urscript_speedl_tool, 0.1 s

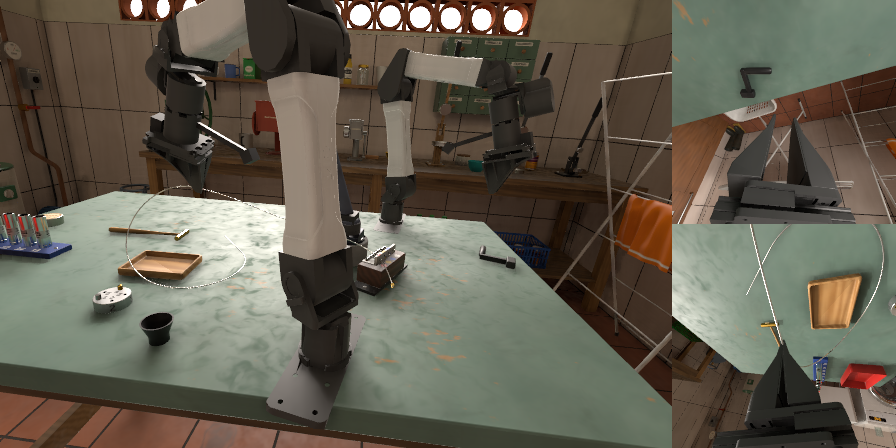R -257 156 631, -30 92 27, -11 24 -96, 0. L 383 154 777, 25 95 -18, 62 -2 78, 22. Camera 301, 2 32 95, 100 -6 0

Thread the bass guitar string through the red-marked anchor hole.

speedl(in_tool([-0.021, -0.002, 0.004, 0.00, 0.00, 0.00]), a=5) # right
rq_move(255) # right
speedl(in_tool([0.000, 0.000, 0.000, 0.00, 0.00, 0.00]), a=5) # left
rq_move(180) # left
